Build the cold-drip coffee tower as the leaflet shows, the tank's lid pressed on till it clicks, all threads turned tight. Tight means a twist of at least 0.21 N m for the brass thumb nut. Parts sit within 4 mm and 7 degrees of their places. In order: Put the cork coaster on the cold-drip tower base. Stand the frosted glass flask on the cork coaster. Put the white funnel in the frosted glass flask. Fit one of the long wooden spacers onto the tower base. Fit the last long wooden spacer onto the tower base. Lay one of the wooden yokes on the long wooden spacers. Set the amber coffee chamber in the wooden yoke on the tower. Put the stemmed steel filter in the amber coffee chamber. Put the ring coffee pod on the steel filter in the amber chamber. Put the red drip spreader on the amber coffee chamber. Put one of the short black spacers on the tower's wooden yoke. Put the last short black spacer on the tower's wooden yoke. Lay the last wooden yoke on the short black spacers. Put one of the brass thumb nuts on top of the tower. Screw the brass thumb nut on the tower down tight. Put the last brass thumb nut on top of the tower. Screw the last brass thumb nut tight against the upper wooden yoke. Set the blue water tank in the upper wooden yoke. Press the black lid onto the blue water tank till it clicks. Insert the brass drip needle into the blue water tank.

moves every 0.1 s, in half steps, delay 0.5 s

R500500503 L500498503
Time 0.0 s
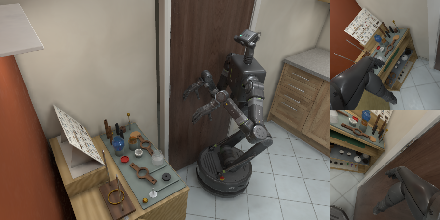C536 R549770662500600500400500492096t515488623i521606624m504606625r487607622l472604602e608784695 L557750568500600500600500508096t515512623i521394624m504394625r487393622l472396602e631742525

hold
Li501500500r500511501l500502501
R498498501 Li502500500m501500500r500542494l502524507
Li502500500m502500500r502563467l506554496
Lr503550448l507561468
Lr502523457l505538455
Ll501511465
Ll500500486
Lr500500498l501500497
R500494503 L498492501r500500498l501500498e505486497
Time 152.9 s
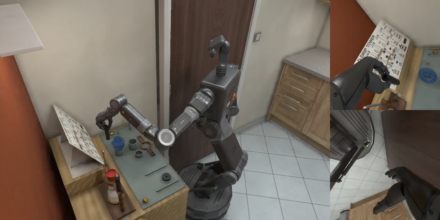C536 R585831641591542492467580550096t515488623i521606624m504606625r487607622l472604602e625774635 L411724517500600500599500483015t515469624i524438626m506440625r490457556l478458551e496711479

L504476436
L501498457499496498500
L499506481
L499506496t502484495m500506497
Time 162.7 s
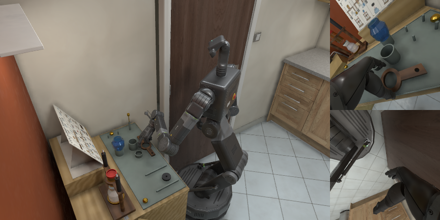C536 R585831641591542492467580550096t515488623i521606624m504606625r487607622l472604602e624775635 L461805570500600500572500569086t515502625i523403627m506399625r490460566l479461559e502757513

Lt500492501i500500501m500502500r500500499
Lt501481500i500503501m500507499r500500497l500500498
Lt502470499i499508502m500513499
Lt502471498i499511501m500514499r500500497l501500497
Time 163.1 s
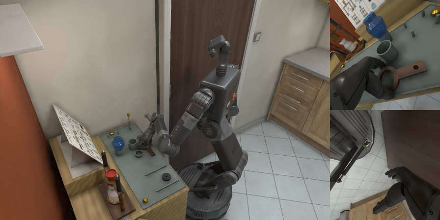C536 R585831641591542492467580550096t515488623i521606624m504606625r487607622l472604602e625775635 L461810570500600501572500569079t515499624i523405626m506406625r490460566l479461559e503758513

Lt502471498i499512501r500500497
Lr500500497l501500498
L497498500r500500497l500500498
L497496500r500500497l500500498
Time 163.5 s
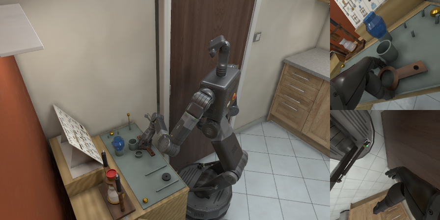C536 R585831641591542492467580550096t515488623i521606624m504606625r487607622l472604602e624775635 L461810570500600501572500569077t515499624i524407626m506407625r490460565l479461559e503758513

L497486500
L496474498r500499497l500499498
L500450493
L503430483e482476481
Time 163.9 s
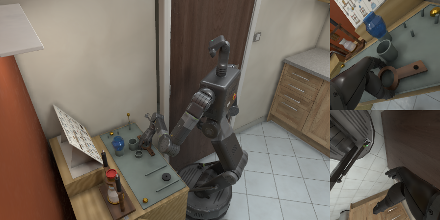C536 R585831641590542492467580550096t515488623i521606624m504606625r487607622l472604602e625775635 L461810571500600501572500569075t515497625i524407626m506408625r490460562l479461556e503758513

L506414467r499499499l500499499e450432454
L509410447e430390432
L512408427e441374417
L516412420r500499499l500499499e474388415
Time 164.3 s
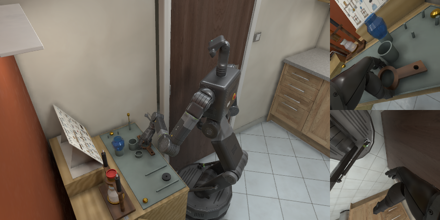C536 R585831641591542492467580550096t515488623i521606624m504606625r487607622l472604602e624775635 L461808570500600501572500569075t515497625i524407626m506407625r491460559l479460553e503758513

L518414416e501400416
L517414417e516400415
L514414416e524388419
L510414417e530364422
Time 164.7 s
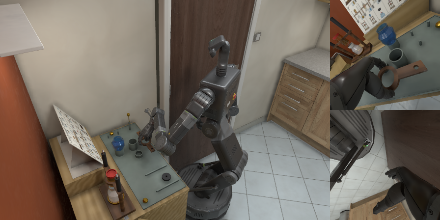C536 R585831641591542492467580550096t515488623i521606624m504606625r487607622l472604602e624774635 L462793564499600501572500569075t515497625i524407626m506407625r490459557l478459552e495746504

L500418414
L485422410499498498500
L469430409
L455434409
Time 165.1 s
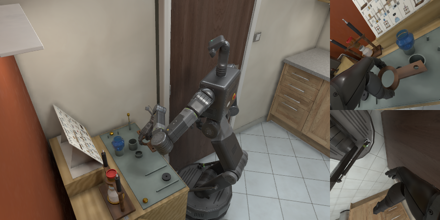C536 R585831641591542492467580550096t515488623i521606624m504606625r487607622l472604602e624774635 L465776548499600501572500569075t515497625i524407626m506407625r490458556l478458551e493725488

L445440409
L442444409
L439444408e565432495
L441446410
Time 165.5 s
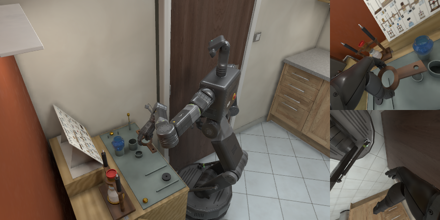C536 R585831641591542492467580550096t515488623i521606624m504606625r487607622l472604602e624774635 L465761530500600501572500569075t515497625i524407626m506407625r490458556l478458551e501696473

L442446411
L443446410
L443446410
L442446409
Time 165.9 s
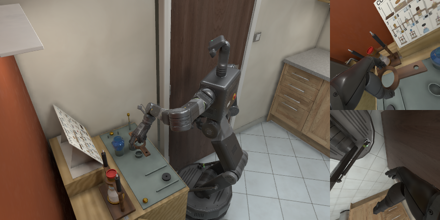C536 R585831641591542492467580550096t515488623i521606624m504606625r487607622l472604602e624774635 L456749512500600500572500570075t515497625i524407626m506407625r490458556l478458551e515668470

L441446410
L442446411
L444454417
L450464423
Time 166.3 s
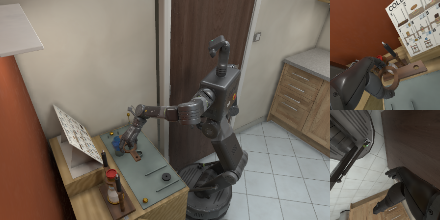C536 R585831641591542492467580550096t515488623i521606624m504606625r487607622l472604602e624774635 L445739494500600501572499570075t515497625i524407626m506407625r490458556l478458551e523661470

L461484442
L473500463
L486508483
L495506496
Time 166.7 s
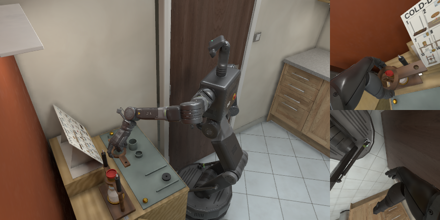C536 R585831641591542492467580550096t515488623i521606624m504606625r487607622l472604602e624774635 L434729476500600501572499570075t515497625i524407626m506407625r490458556l478458551e525660470

hold
hold
hold
hold
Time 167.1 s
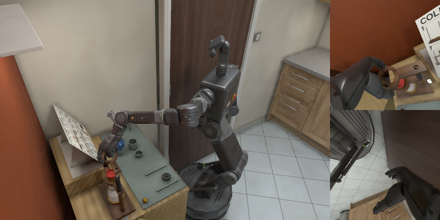C536 R585831641591542492467580550096t515488623i521606624m504606625r487607622l472604602e624774635 L426725463500600501572499570075t515497625i524407626m506407625r490458556l478458551e521664469

L501504502
L501512502502498499500
L501518502
L500520503503500500500
